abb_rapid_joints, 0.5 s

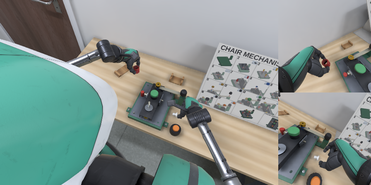R joints 12 45 -39 105 25 -49 50, 451 -165 876, 0 25 -97, 100 0 0, 22, tips 15 21 125, 15 72 125, 6 43 74, -10 40 66, -21 39 60. L joints 34 34 -46 101 28 -64 53, 522 89 971, 1 -26 -97, -100 -1 0, 12, tips 15 -29 124, 16 -68 125, 7 -45 63, -10 -43 56, -22 -42 51. Torso joints 398. Base. Camera 9 -166 1664, 49 23 -84, 41 -91 -1
T_ROB_R: MoveAbsJ [12.4,45.0,-39.4,105.4,24.7,-48.5,50.2], vmax, fine, tool0;
T_ROB_R: g_MoveTo 21.8;
T_ROB_R: Set_thumb [14.9,21.0,124.6];
T_ROB_R: Set_index [15.1,72.3,125.3];
T_ROB_R: Set_middle [6.3,43.3,74.3];
T_ROB_R: Set_ring [-9.8,40.1,65.9];
T_ROB_R: Set_little [-21.1,39.2,59.7];
T_ROB_L: MoveAbsJ [33.6,34.1,-46.3,100.8,28.4,-63.9,53.0], vmax, fine, tool0;
T_ROB_L: g_MoveTo 12.5;
T_ROB_L: Set_thumb [15.0,-28.8,124.1];
T_ROB_L: Set_index [15.7,-67.6,125.2];
T_ROB_L: Set_middle [6.7,-45.1,62.9];
T_ROB_L: Set_ring [-10.0,-42.7,55.8];
T_ROB_L: Set_little [-21.7,-41.6,50.7];
Set_torso [397.9];
Set_base [0.0,0.0,0.0];

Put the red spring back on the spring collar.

T_ROB_R: MoveAbsJ [12.4,45.0,-39.4,105.5,24.7,-48.6,50.2], vmax, fine, tool0;
T_ROB_R: g_MoveTo 21.4;
T_ROB_R: Set_thumb [14.5,21.1,123.9];
T_ROB_R: Set_index [15.0,72.4,125.3];
T_ROB_R: Set_middle [5.7,43.2,74.6];
T_ROB_R: Set_ring [-9.9,40.1,65.8];
T_ROB_R: Set_little [-21.2,39.7,59.6];
T_ROB_L: MoveAbsJ [29.0,28.9,-53.1,114.5,15.4,-75.6,65.6], vmax, fine, tool0;
T_ROB_L: g_MoveTo 0.0;
T_ROB_L: Set_thumb [16.2,-38.6,121.5];
T_ROB_L: Set_index [17.1,-57.0,122.2];
T_ROB_L: Set_middle [6.8,-44.8,62.8];
T_ROB_L: Set_ring [-10.3,-42.2,56.0];
T_ROB_L: Set_little [-21.3,-41.6,50.6];
Set_base [0.1,0.1,0.0];
